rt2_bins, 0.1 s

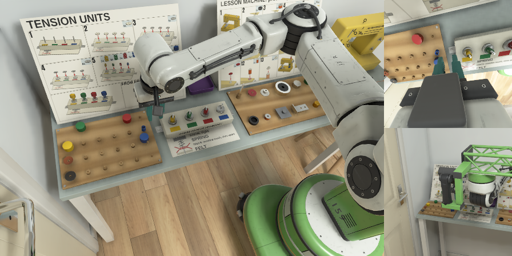R 620 -399 76, 0 1 -100, -100 -4 0, 21. Base. Camera 722 42 704, -26 -49 -83, -95 30 12

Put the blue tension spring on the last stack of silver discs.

0 134 128 120 128 128 128 197 128 128 128
